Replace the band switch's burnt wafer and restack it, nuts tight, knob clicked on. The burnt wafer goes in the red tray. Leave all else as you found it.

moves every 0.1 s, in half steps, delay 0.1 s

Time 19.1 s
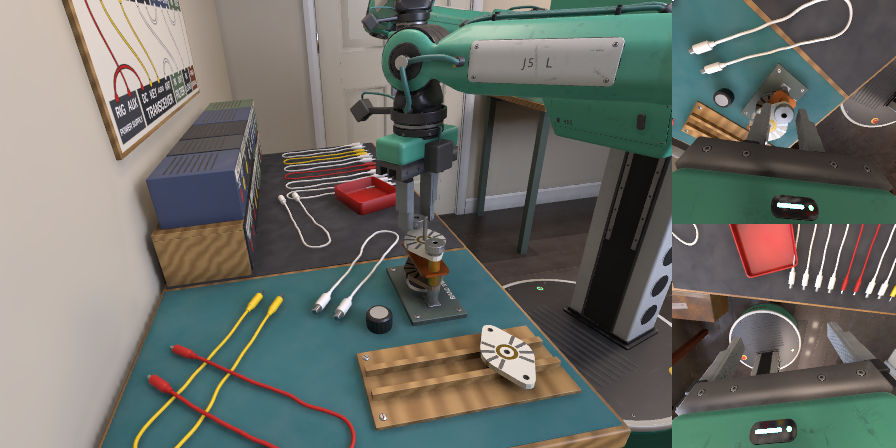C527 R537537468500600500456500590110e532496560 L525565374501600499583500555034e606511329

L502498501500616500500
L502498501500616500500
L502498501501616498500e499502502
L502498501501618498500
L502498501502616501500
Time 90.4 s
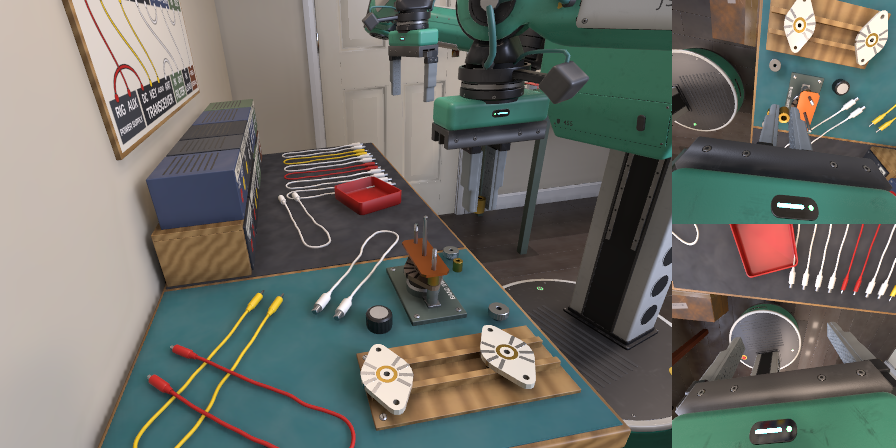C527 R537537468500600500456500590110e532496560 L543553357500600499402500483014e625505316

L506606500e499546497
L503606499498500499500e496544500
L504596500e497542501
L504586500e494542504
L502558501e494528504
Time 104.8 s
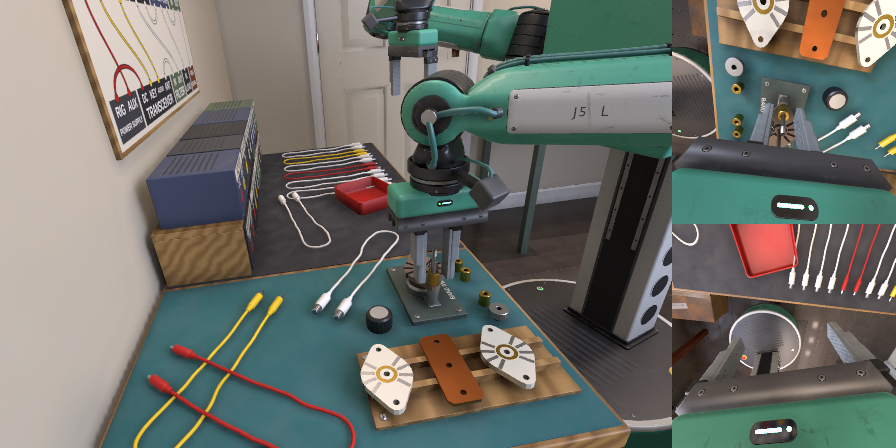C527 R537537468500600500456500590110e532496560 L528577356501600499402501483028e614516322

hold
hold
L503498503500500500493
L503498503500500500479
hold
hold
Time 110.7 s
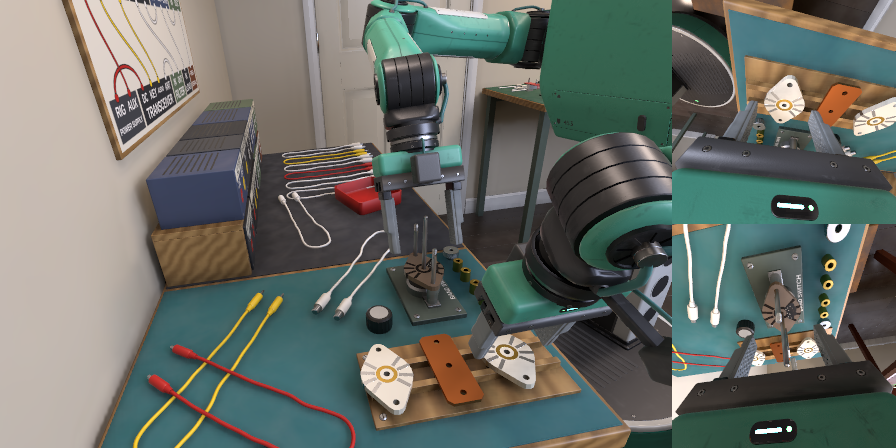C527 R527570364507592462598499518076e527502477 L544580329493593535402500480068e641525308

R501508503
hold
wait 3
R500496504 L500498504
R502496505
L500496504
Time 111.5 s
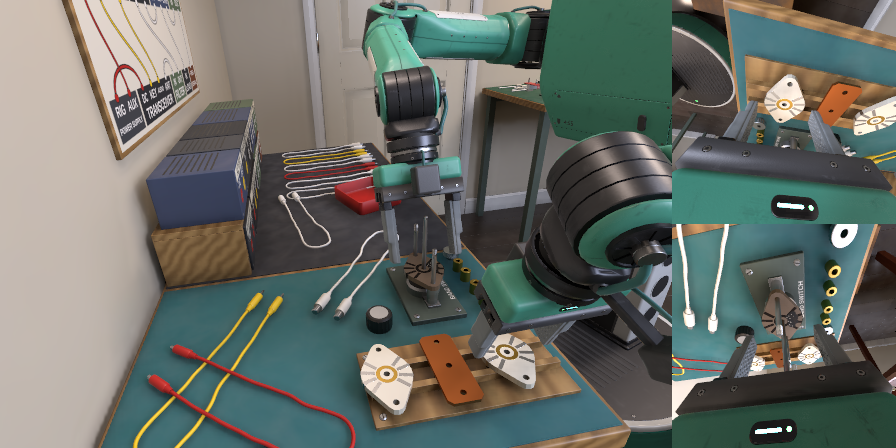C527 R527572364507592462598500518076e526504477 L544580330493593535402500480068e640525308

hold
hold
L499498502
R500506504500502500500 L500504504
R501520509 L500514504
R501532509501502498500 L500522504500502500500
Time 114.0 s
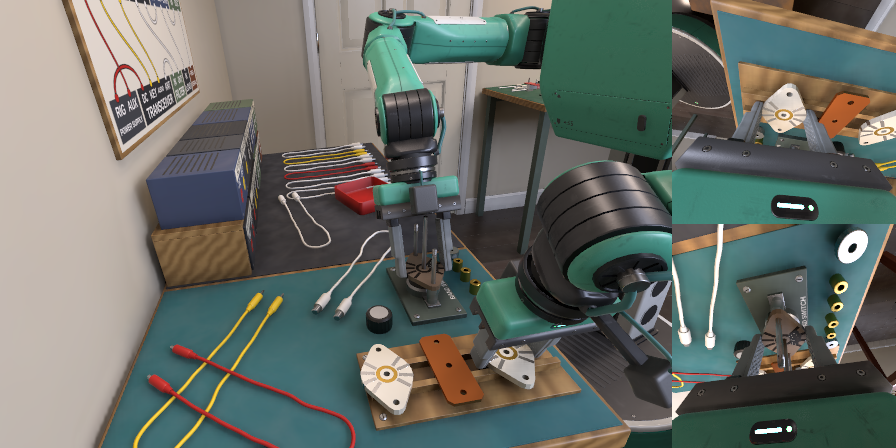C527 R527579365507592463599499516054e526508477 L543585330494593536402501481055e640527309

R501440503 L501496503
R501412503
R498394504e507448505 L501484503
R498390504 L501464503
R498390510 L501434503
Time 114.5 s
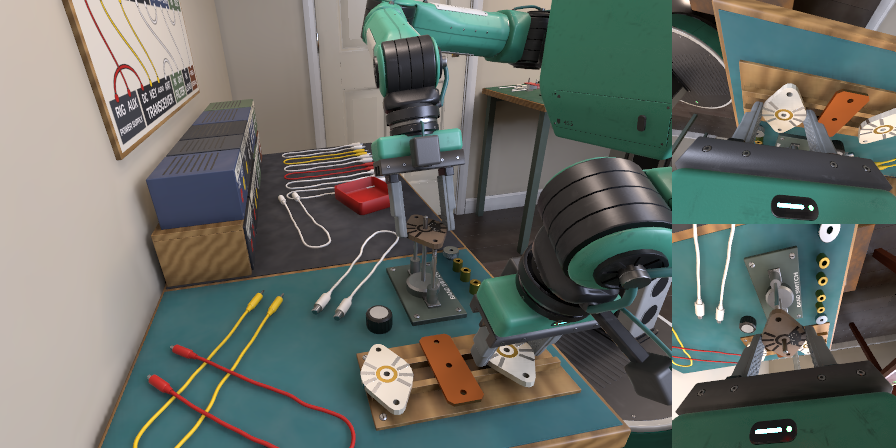C527 R527561365507592463599499516054e526499479 L543584330494593536402501481055e640527309

R495396522 L501406503
R491426546 L495390511e488454502
R487472577e483484571 L490386524
R482510599 L481400546
R482526605 L469422569500502500500
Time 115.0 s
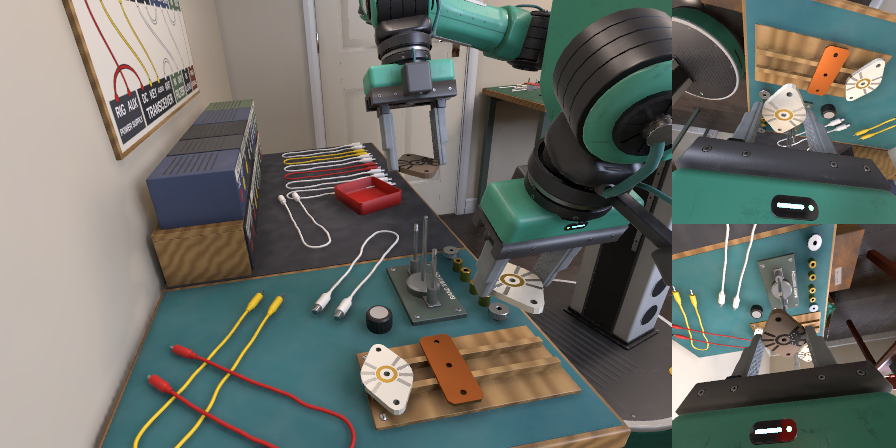C527 R524544377507592462599499516054e526489488 L542559333493593536402500481055e639517309

R482534605 L460452589
R482532603 L454474598500502500500
R484532604 L452492603
R484532604e496518592 L454500604
R482532603e501516594 L462512586
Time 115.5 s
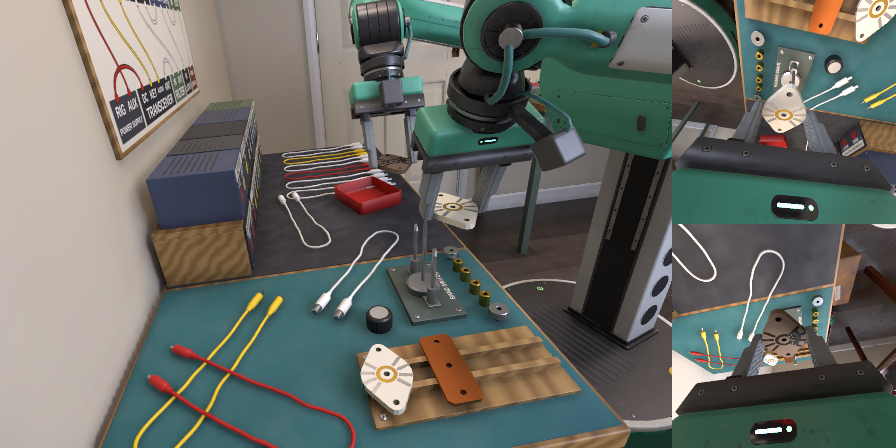C527 R520552403507592462599499516054e521492514 L530551356494593536402501482055e625513315

R483530601 L479528550
R483530601 L494532519
R483532601
R483530601 L502502501
R485530602e524522586
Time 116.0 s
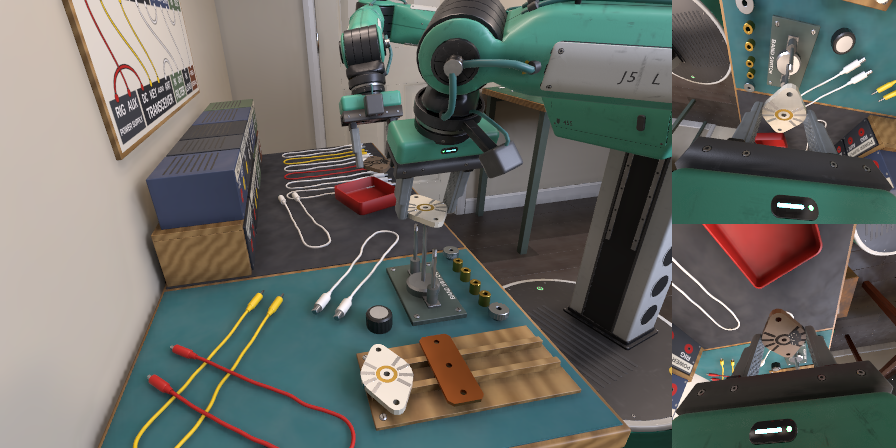C527 R515561429507592462599499516054e523498540 L526556366494593536402501482055e618515319

R484534600e528524583
R484540593e528526573
R490544570502498501500
R496544535
R501534507
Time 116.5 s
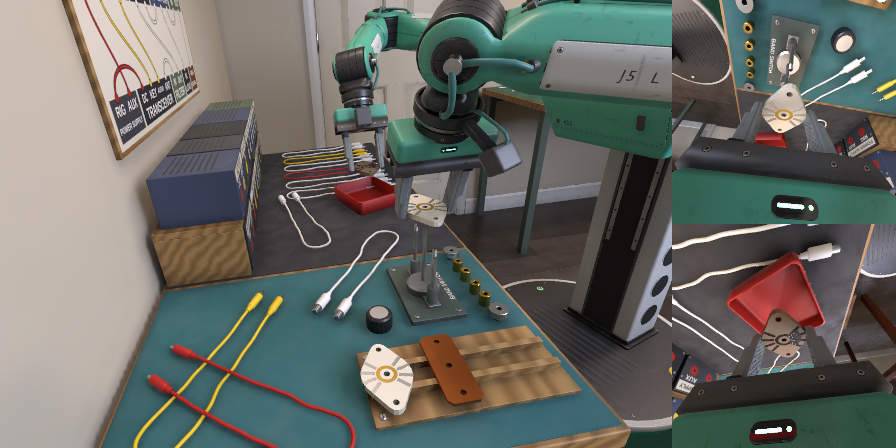C527 R511571452507592462599499517054e531504561 L526556366494593536402501482055e618515319

hold
hold
hold
hold
hold
L503498499
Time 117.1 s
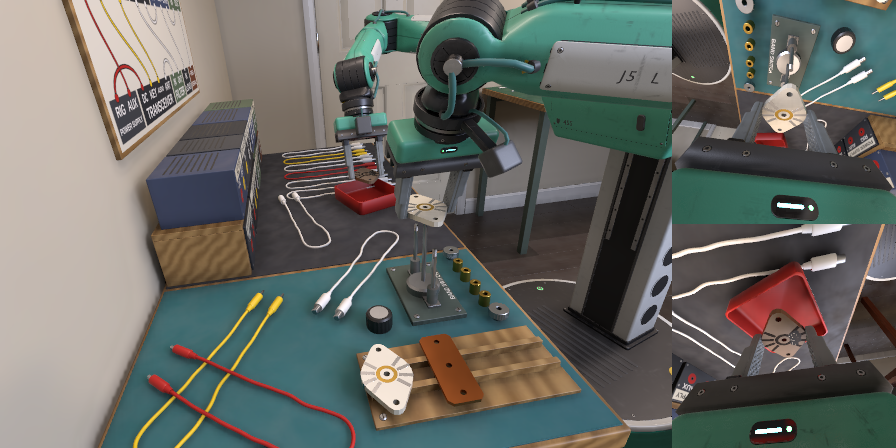C527 R511575452507593463599499517054e530506561 L526556366494593536402501482055e618515320

R503498497 L503498497
hold
hold
hold
R500512494502500501500 L504504502
R500528489506500500500 L504510502498502499500
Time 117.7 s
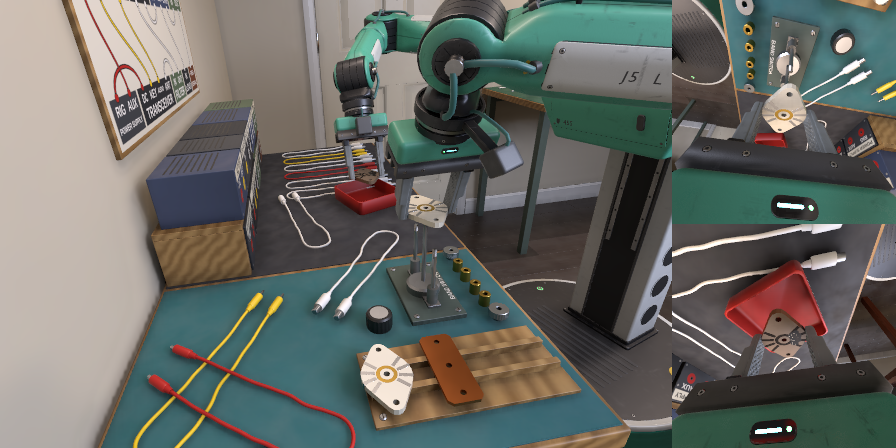C527 R511575451507593463599499517054e530506560 L526556365494593536402501482055e618515319

R500544494514500502500 L503512499
R502552501520500504500 L503512499
R503542503516500504500 L503522499
R504522502 L504532500e500510500
R502508501e497498492 L504532500
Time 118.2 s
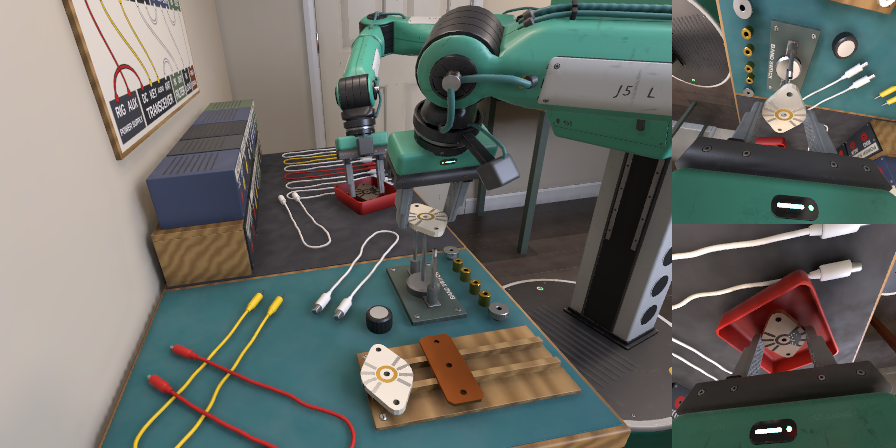C527 R510585450506596473599499517054e527507553 L526560365495593535401501483055e618517319

L502524501
L503528499
L503536499
L503554499
L503564499
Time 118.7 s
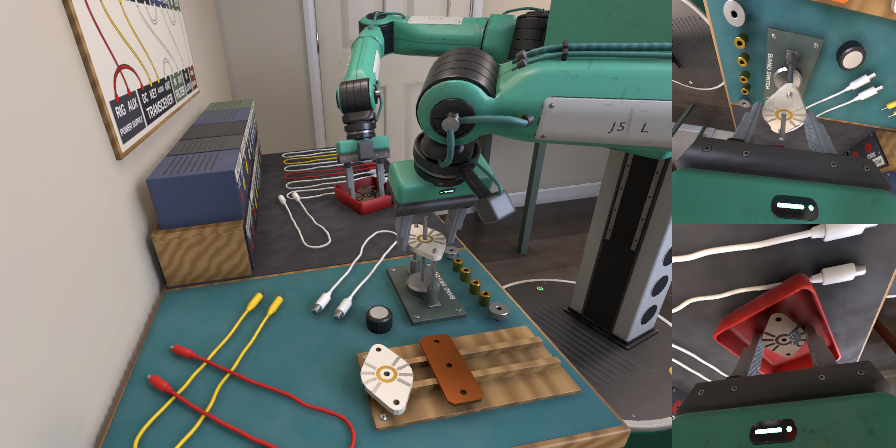C527 R510587450505596474599499517054e526507552 L526569365495593535401501483055e619520319

L503556499
L503534499
L503514499
hold
hold
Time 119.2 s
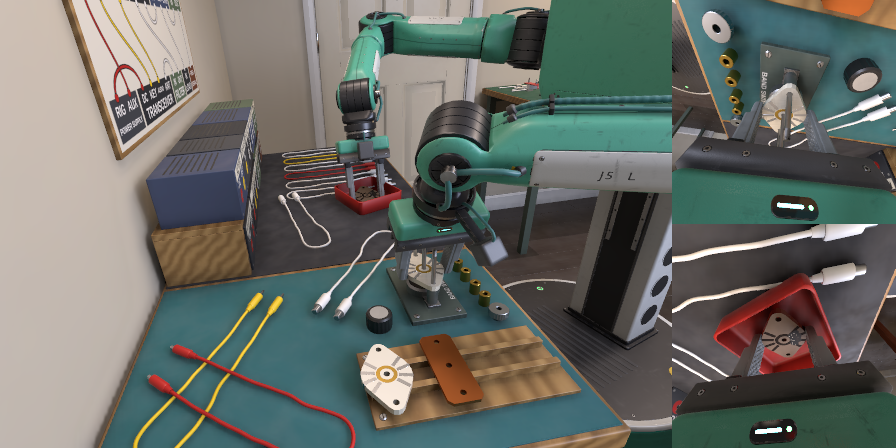C527 R510586450505596474599499517054e526507552 L526580365495593535401501483055e619526320

hold
L503498499
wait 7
R502498501500500500510 L502498501500500500511
hold
hold
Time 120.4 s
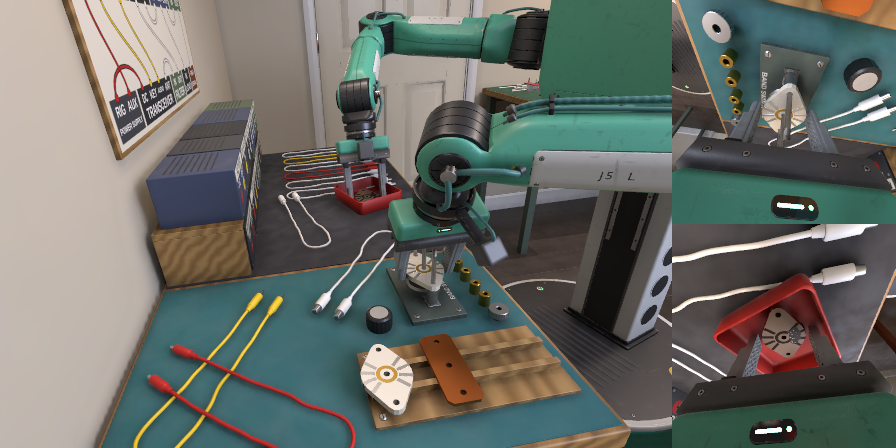C527 R510587450505596474599499517064e526507552 L526580365495593535401501483066e619526320

hold
hold
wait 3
R503494499 L503494499
R503480499 L503478499
R502458501 L503456499499500502500
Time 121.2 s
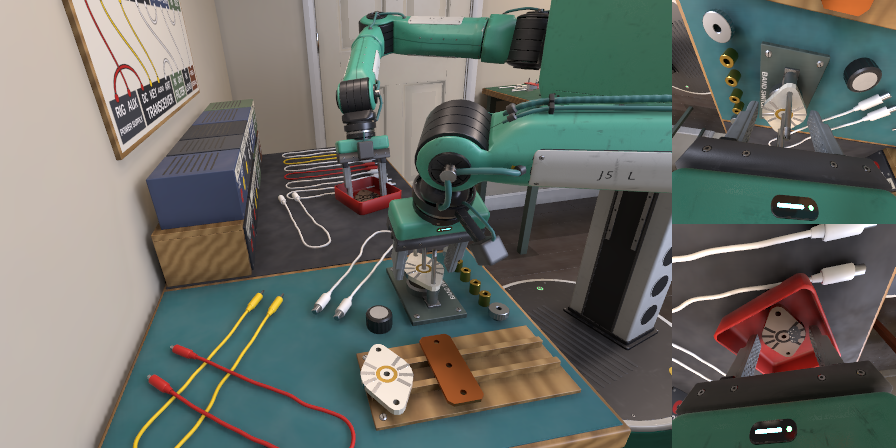C527 R510586450505596474599499517064e526507552 L527579365495593535401501483066e619526320

R502430501 L502424501
R508410501500500500504 L504398502
R529406504e512462514 L502388501498500499500e490446504
R551414508500500500508e515462517 L504388502494500498491e489440511
R573434513 L515396500488500497500e492438508
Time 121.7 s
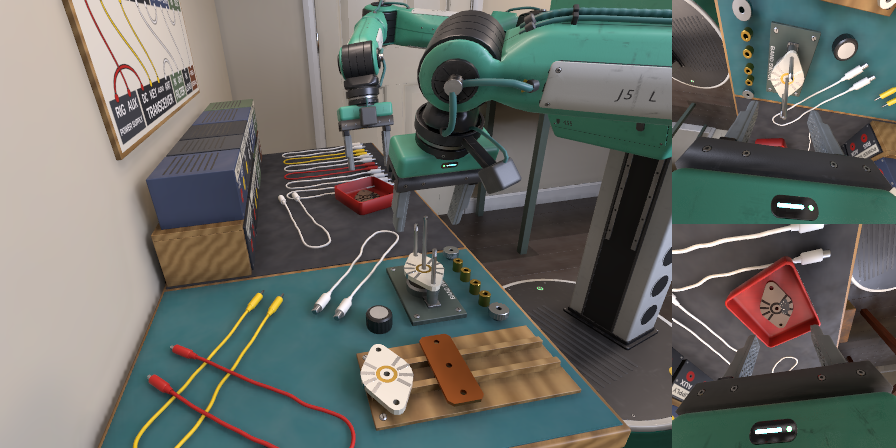C527 R514567451505596474599499517076e529500555 L526557365495594534401500483065e619517319

R581452515500500500503 L536414502484500497493
R570466510 L569448501482500497500
R549478508 L591490501482500497493
R524490504 L577542498482500497500
L545578497482500497494
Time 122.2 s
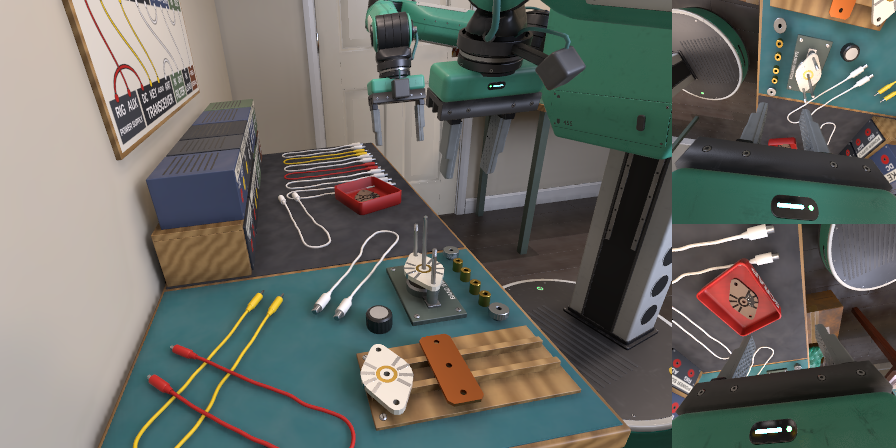C527 R530557454505596474599500517079e532495561 L541544366497598520401500483043e624506316

L521604496483500495500e502530496
R500500500 L509610495484500496493e493530501
L504610495484500497500
L504604495484500497497
L503582497486500498500
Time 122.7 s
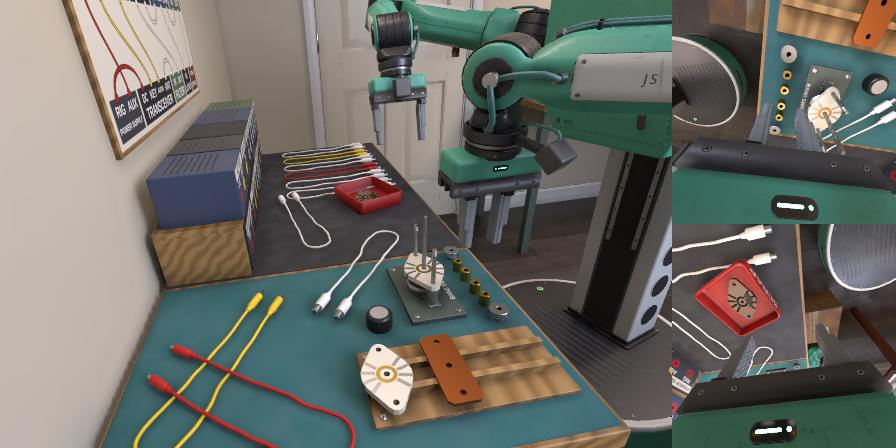C527 R530557454505596474599499517079e532495561 L545571364500600504402501483027e626513315

L503554497
L503526499496500500500
L503508499
hold
hold
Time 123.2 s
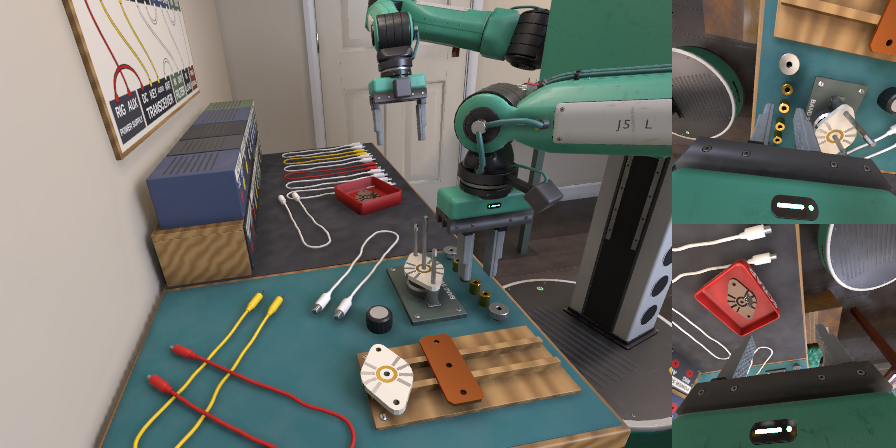C527 R530557454505596474599499517079e532495561 L545582364501600499402501483027e623518316

L502510501
L500524500
L500530500
L502526501
L502514501
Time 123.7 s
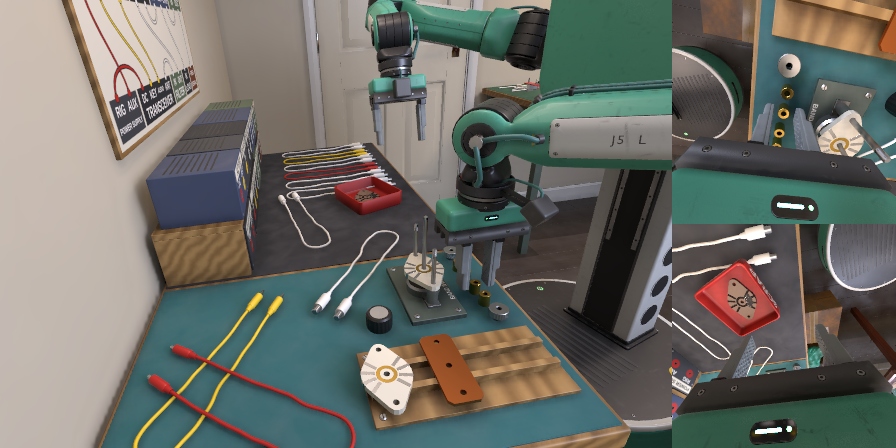C527 R530557454505596474599499517079e532495561 L545586364501600499402501483027e623520316

hold
L503500499
L503500499500500500480
hold
hold
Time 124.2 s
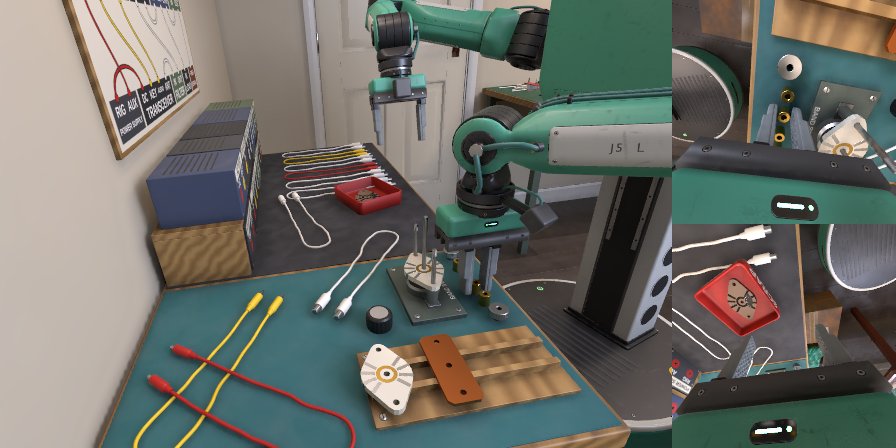C527 R530557454505596474599499517079e532495561 L545588364501600499402501483014e623521316

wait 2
L502496501
L502492501e497494501
L502474501e495482502
L502452501
L500418500
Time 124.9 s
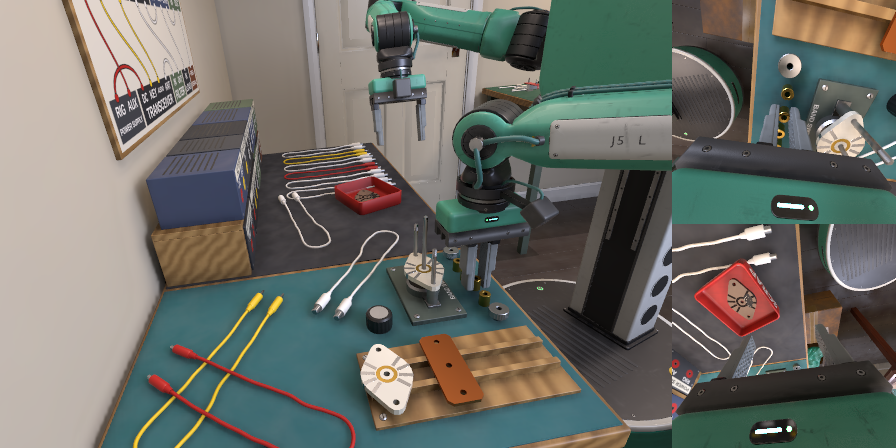C527 R530557454505596474599499517079e533495561 L545585364501600499402501483014e623520316

L499398502
L487388495
L471400488e480450516
L440432472
L421468460
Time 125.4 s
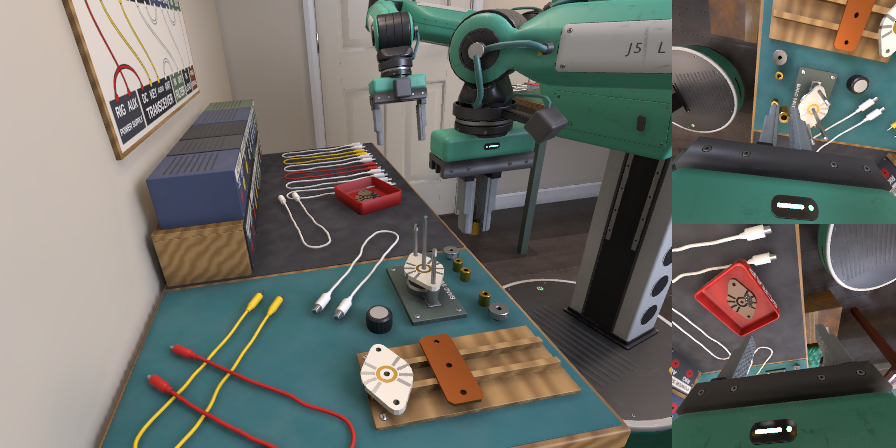C527 R530557454505596474599499517079e533495561 L540560362501600499402501483014e622509317

L432506465
L459526478
L484524491
hold
hold
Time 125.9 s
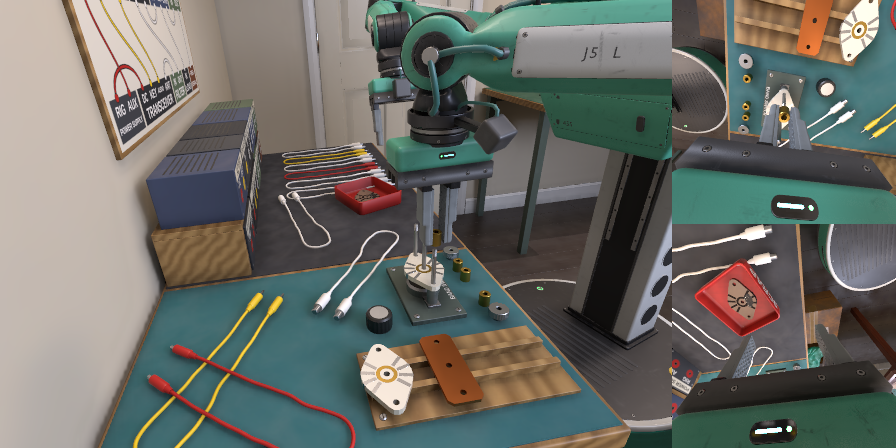C527 R530557454505596474599499517079e533495561 L528562356501600499402501483014e614509323

hold
L502504501
L502510501
L502512501
L503512499
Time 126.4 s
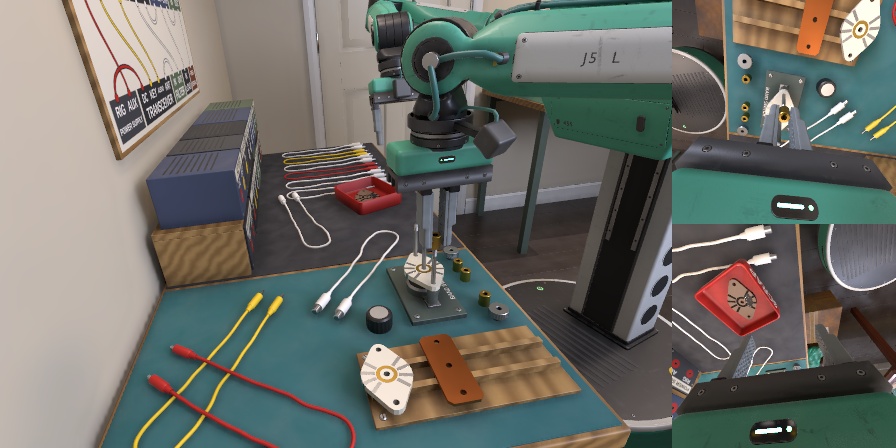C527 R530557454505596474599499517079e533495561 L528564356501600499402501483014e614510323

L503518499
L503528499
L503546499
L503556499e497524501
L503546499
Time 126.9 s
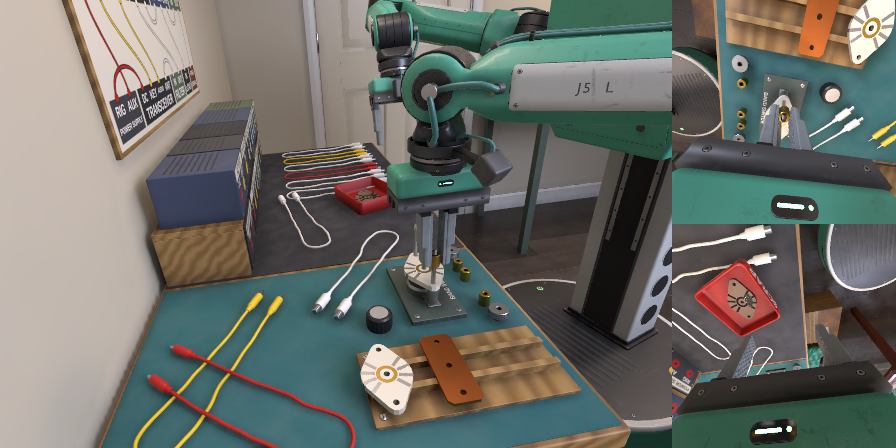C527 R530557454505596474599499517079e533495561 L528572356501600499402501483014e614513322

L503528499
L503510499
hold
hold
L502498501500500500512
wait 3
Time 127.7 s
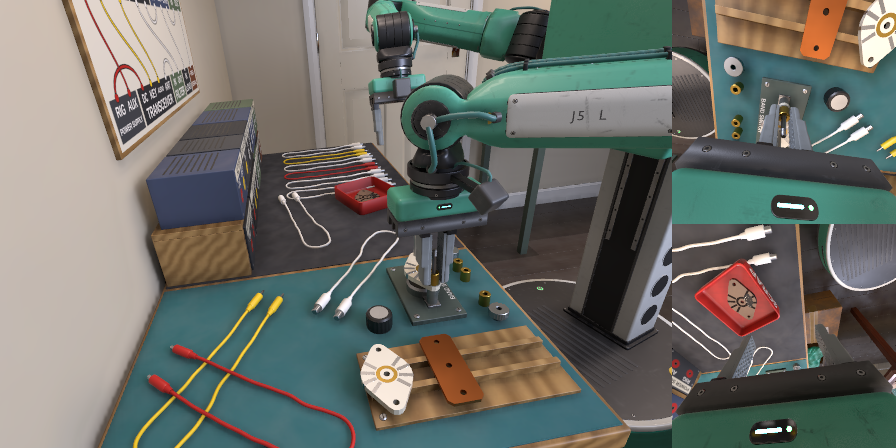C527 R530557454505596474599499517079e533495561 L528577356501600499402501483014e614516322

hold
hold
L503496499
L503478499
L502454501
L502422501
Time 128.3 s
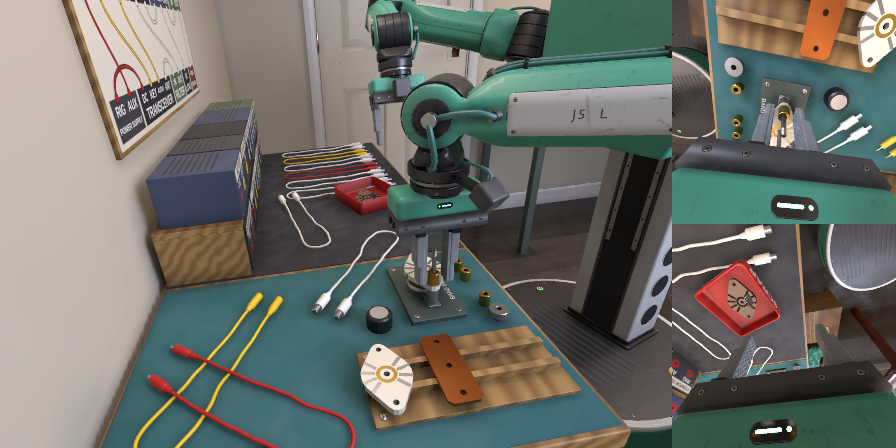C527 R530557454505596474599499517079e533495561 L528576356501600499402501483026e614515322

L504402506e498452506
L521410522
L541434541
L561464561
L571492569
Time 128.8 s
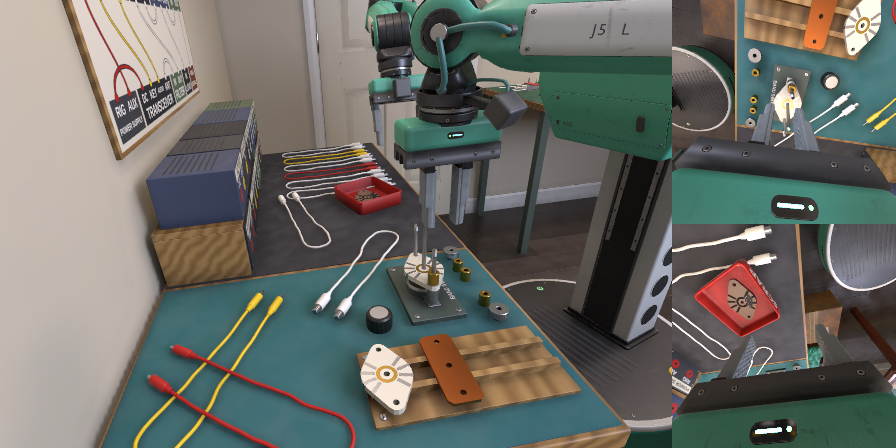C527 R530557454505596474599499517079e533496561 L532556360501600499402500483026e616506322

L558536557
L538576533e506534492
L518604514e500546496
L507604503e499550497
L503586499e498546499
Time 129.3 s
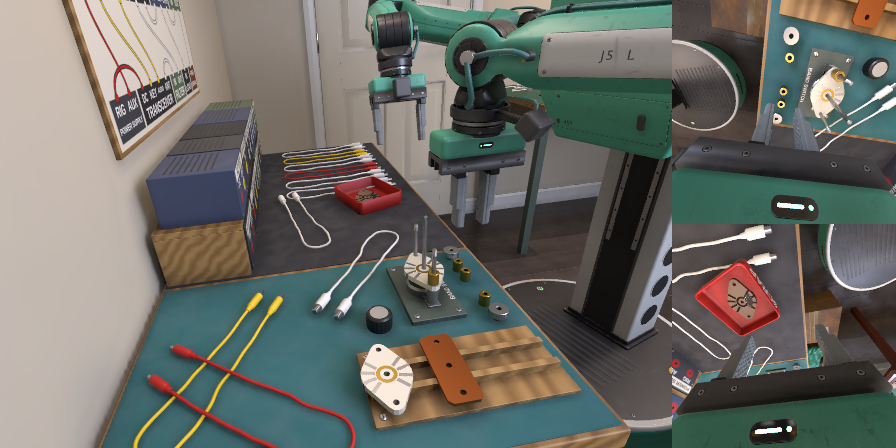C527 R530557454505596474599499517079e532495561 L543568372501600499402501483026e619511319

L503560499e497528501
L502530501e494514504
hold
hold
hold
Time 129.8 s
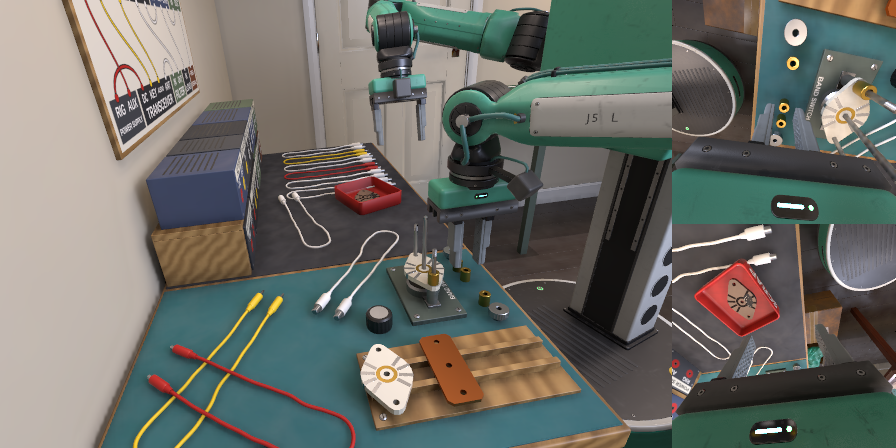C527 R530557454505596474599499517079e533496561 L544581372501600499402501483026e619517319

L503512499
L501524498
L501530498
L502526501
L504516502
hold
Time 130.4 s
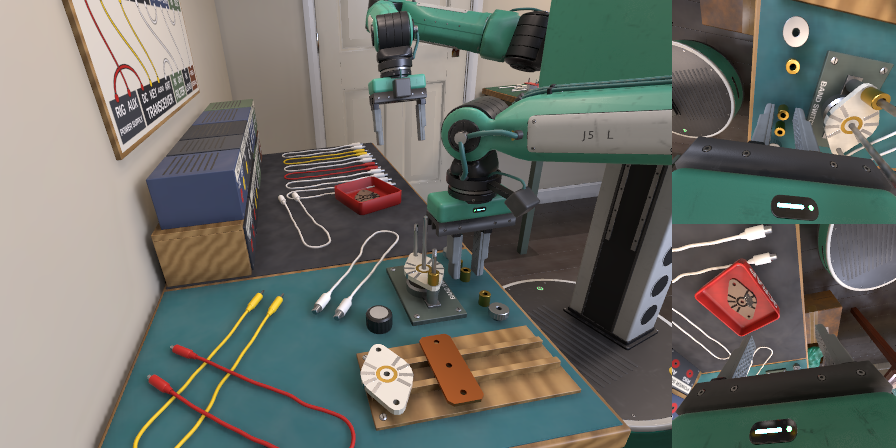C527 R530557454505596474599499517079e533496561 L544587372501600499402501483026e618520319

hold
L502498501499500502482
hold
hold
hold
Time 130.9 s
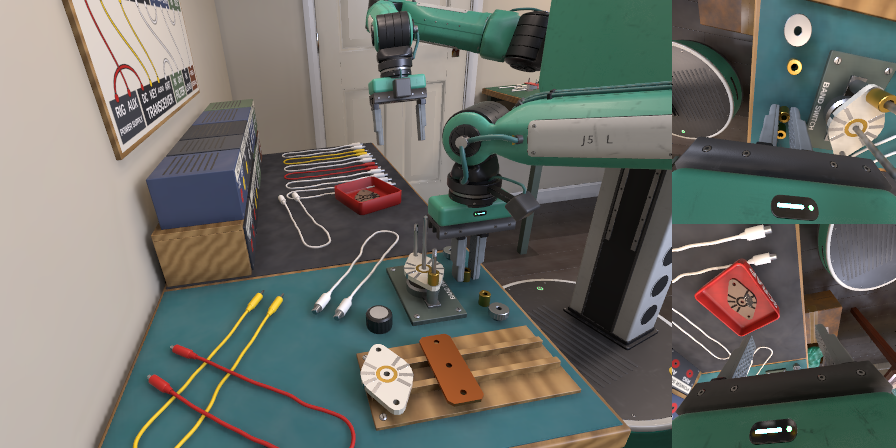C527 R530557454505596474599499517079e533496561 L544588372500600498402500483014e619521319

hold
L500496500
L500492500
L502474501
L502452501
L502420501
L499398502e497452503
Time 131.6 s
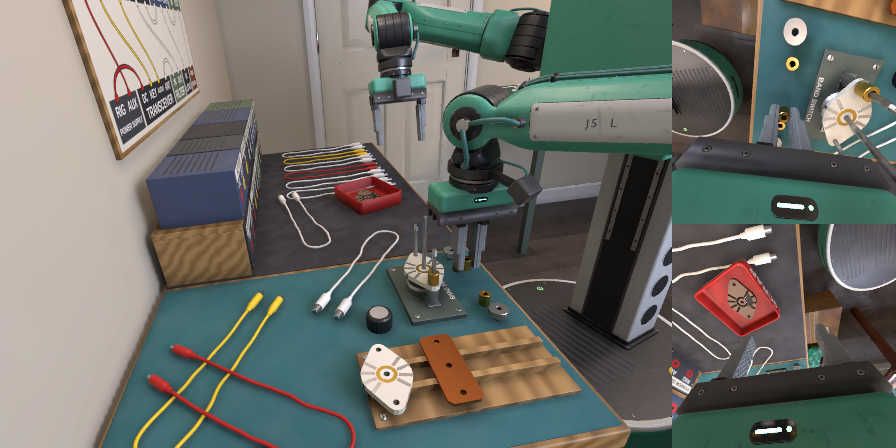C527 R530557454505596474599499517079e533496561 L543581372500600498402500483014e619518319

L486390503e486444512
L468398504e474452521
L437436506501500498500e448472541
L412470508
L425508507
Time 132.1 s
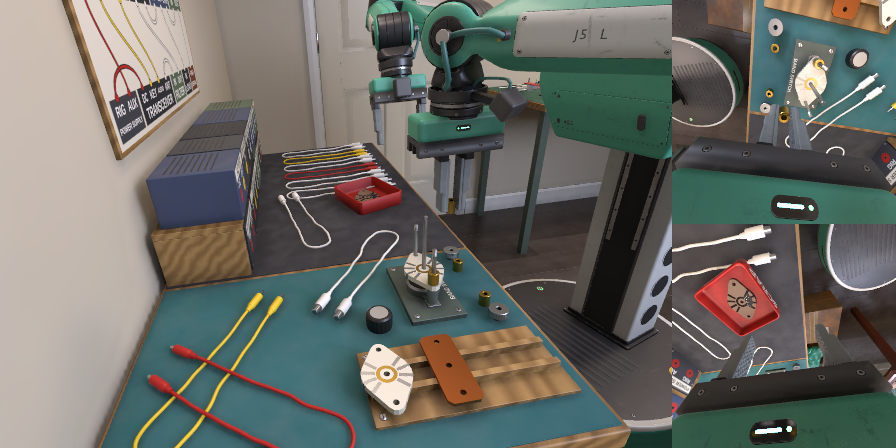C527 R530557454505596474599499517079e532495561 L534559373501600499402501483014e614507323

L455524505
L483522499
hold
hold
hold
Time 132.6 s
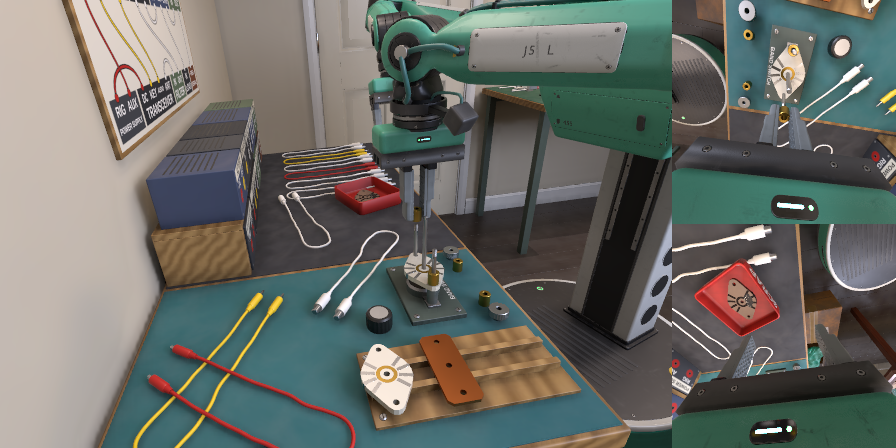C527 R530557454505596474599499517079e533495561 L525562374501600499402501483014e606508330

L503506499
L503510499
R503498499 L503512499
L502512501
L504518502
